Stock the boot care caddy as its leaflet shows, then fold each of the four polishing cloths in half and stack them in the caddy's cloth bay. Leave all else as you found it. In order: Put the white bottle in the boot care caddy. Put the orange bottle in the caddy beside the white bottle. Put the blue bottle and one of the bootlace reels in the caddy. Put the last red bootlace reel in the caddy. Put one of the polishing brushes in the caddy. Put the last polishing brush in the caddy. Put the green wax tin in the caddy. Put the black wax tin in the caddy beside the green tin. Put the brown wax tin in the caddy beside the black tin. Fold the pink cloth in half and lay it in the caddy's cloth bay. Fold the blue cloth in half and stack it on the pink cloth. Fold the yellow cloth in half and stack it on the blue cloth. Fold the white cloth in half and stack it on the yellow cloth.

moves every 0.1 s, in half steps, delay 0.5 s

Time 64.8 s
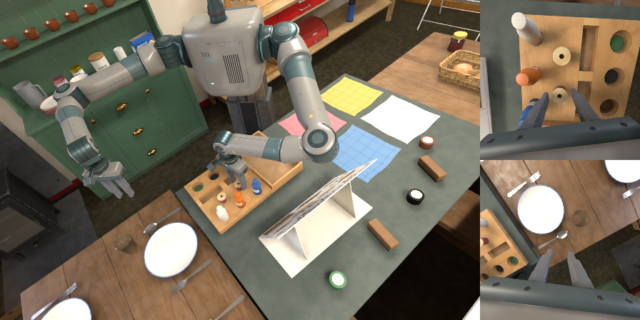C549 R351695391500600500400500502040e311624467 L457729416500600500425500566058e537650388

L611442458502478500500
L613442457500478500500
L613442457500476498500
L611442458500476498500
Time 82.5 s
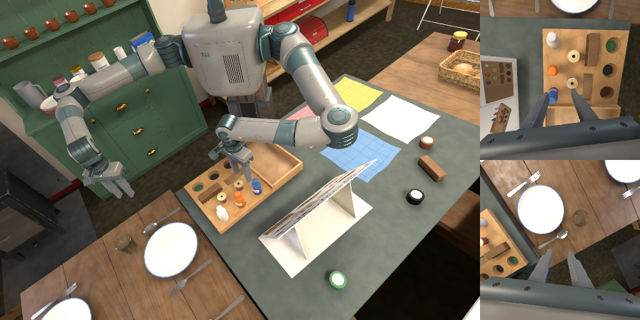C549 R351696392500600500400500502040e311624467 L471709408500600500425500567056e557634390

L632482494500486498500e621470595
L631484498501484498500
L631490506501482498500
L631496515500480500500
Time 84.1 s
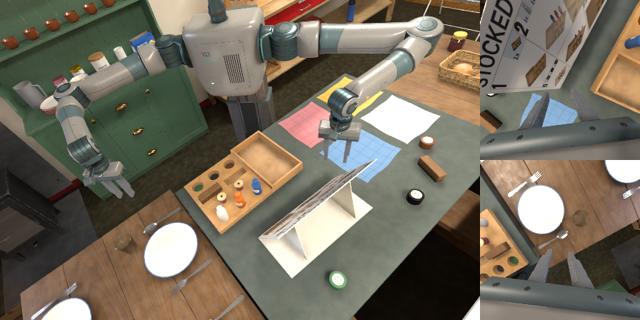C549 R352695391500600500400500502040e311624466 L561704413499600500405500530056e628621468

L630522502500474498500e501498549
L630522501500474498500
L629522499500474498500
L629522499500474498500
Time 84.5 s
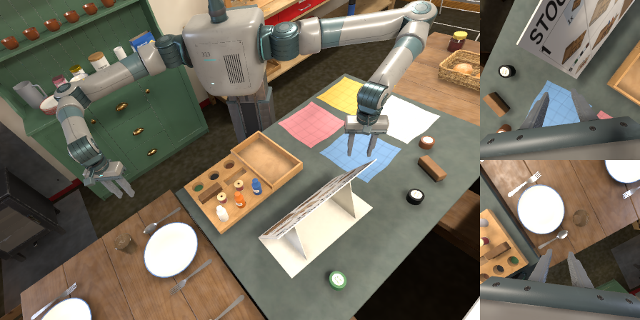C549 R352695392500600500400500502040e311624466 L584706416499600500402499517057e630619487

L630524501500474498504
L630524501500474498500e500506502
L630524501500474498500e501510494
L621528498500478498500
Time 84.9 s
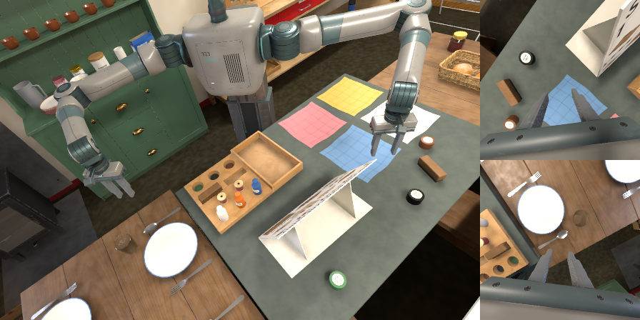C549 R352695391500600500400500502040e311624466 L606710415499600500400499502059e630618494

L611536499500480498500
L592546497
L571552498499492496500
L549546497
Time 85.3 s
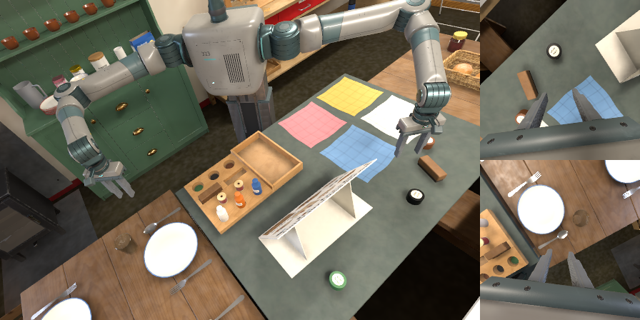C549 R352695391500600500400500502040e311624466 L629715415499600500401499487063e630618495

L531534499
L516516500
hold
L500498502
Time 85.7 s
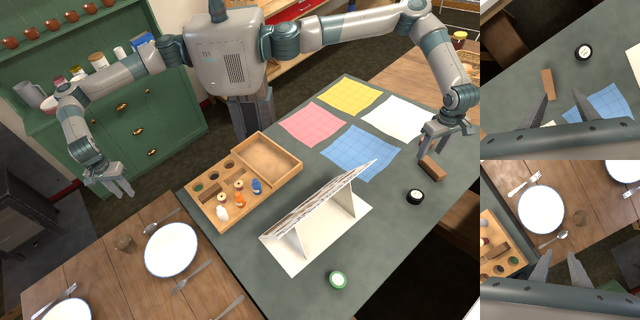C549 R352695391500600500400500502040e311624466 L648722415499600500403499476063e630619490

L499498502
hold
hold
hold
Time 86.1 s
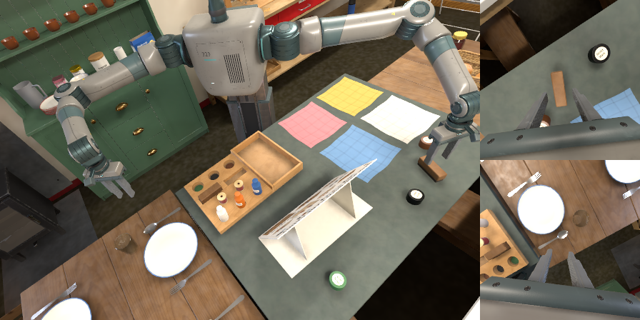C549 R352695391500600500400500502040e311624466 L653728414500600500403500475063e630620486

L496498501
L494498501
hold
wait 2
L499504502
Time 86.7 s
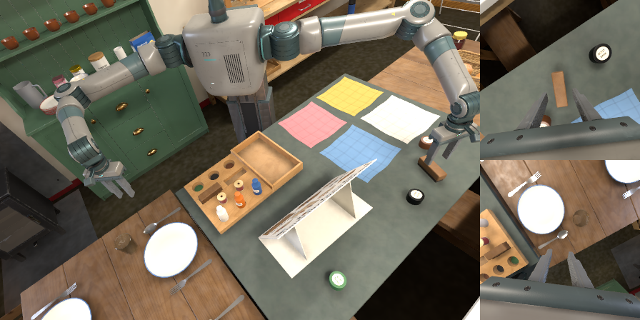C549 R352695391500600500400500502040e311624466 L653728414500600500403500475063e630620486

L499512502498500500497
L499526504
L501538504
L501546504500500500500
L501548504
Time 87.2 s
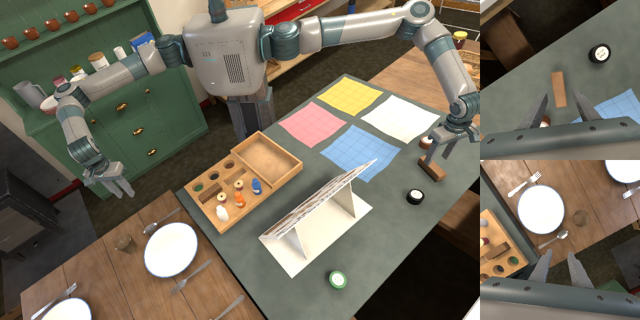C549 R352695391500600500400500502040e311624466 L653728414500600500403500475063e630620486

L499538504
L499528504500500500497
hold
L499504502
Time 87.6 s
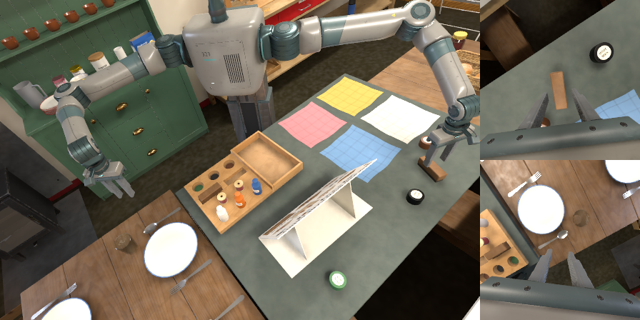C549 R352695391500600500400500502040e311624466 L653733414500600499403500475060e630621483

hold
hold
hold
hold
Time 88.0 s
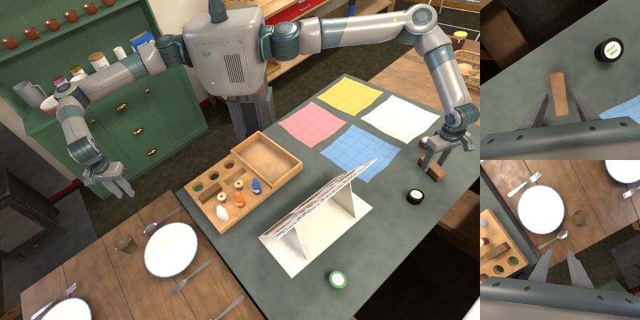C549 R352695391500600500400500502040e311624466 L653740415500600500403500475057e630622479

L500498502500500500496
hold
L499498502500500500496
L499496502
L499496502500500500496
hold
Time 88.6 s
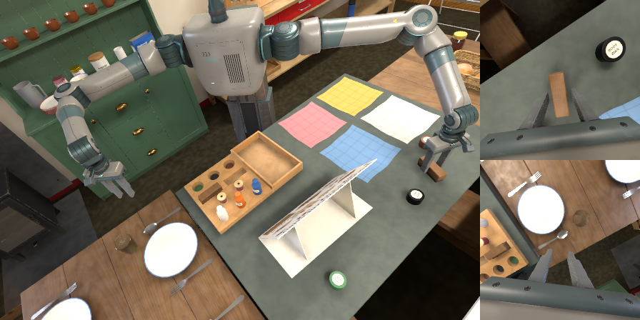C549 R352695391500600500400500502040e311624466 L653740415500600500403500475053e630622479

L499498502500500500496
hold
L499498502500500500496
hold
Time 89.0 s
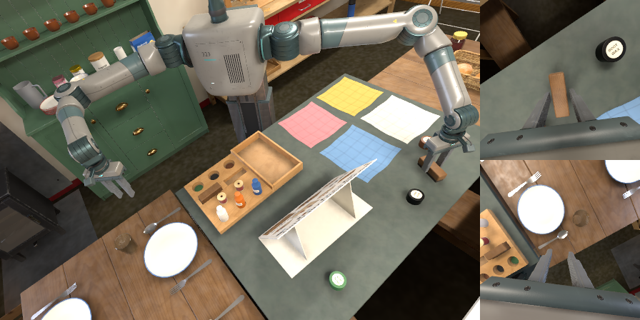C549 R352695391500600500400500502040e311624466 L653740415500600500403500475045e630622479

L499496502498500500496
hold
L498496500500500500496
hold
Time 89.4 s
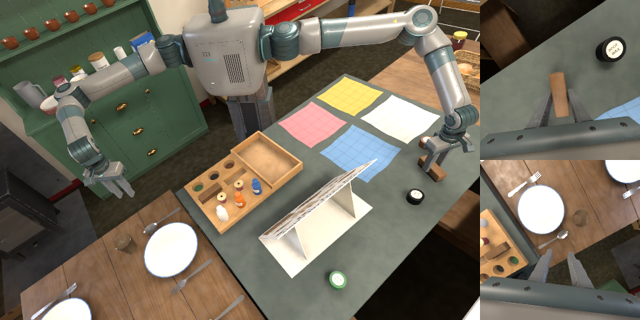C549 R352695391500600500400500502040e311624466 L653740415500600500403500475037e630622479

L499498502500500500496
L499498502
hold
hold
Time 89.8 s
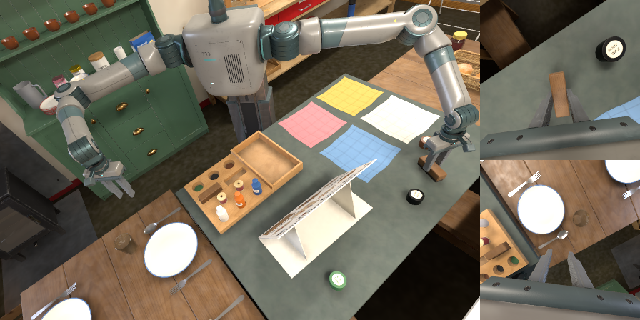C549 R352695391500600500400500502040e311624466 L653740415499600500403499475035e630622479

L495484503e500504510
L486468503e503500522
L474442504e504492544
L460420505500502500500e504488552
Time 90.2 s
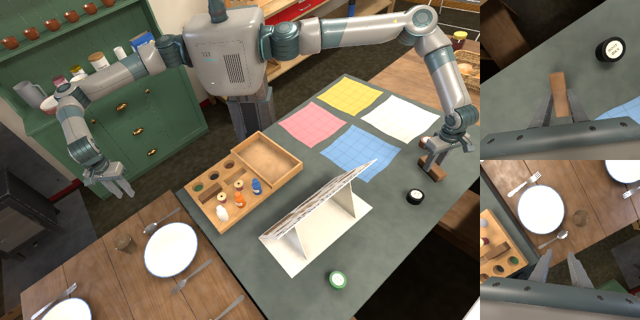C549 R352695391500600500400500502040e311624466 L653740415499600500403499475035e630622479

L443412509500508500500e503488559
L424414510500516500500
L404430512500524500500
L390444513500530500500
L381454518500534502500
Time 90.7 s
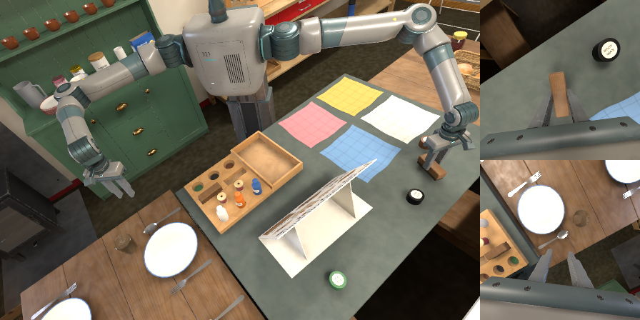C549 R352695391500600500400500502040e311624466 L650735415500600500403500475035e630621486

L377458518500538502500e499494521
L375458519500538502500e499498513
L375460517500538502500e499500504
Re501496496 L377460517502538501500e502498491
